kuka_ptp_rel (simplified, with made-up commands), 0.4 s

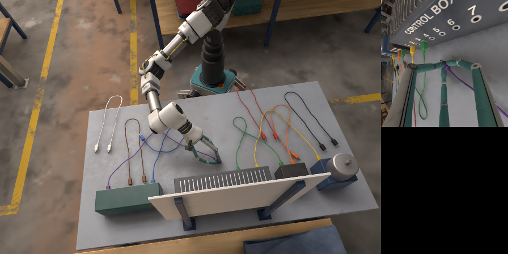R joints -37 48 74 87 -89 70 -43, 372 -745 35, 71 -5 -70, -70 4 -71, 7, tips 0 -6 197, 12 5 199, -10 4 199. Torso joints 220. Base. Camera 506 -1121 1039, -27 40 -87, 88 47 -6

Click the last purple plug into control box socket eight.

PTP_REL {A1 -3.62, A2 -2.47, A3 6.73, A4 9.40, A5 -9.22, A6 -2.58, A7 19.22}
GRIP(14.0)
SET_thumb({thumb_x 0.0, thumb_y 2.5, thumb_z -0.8})
SET_index({index_x -5.1, index_y -1.1, index_z -3.0})
SET_middle({middle_x 4.3, middle_y -1.1, middle_z -2.1})
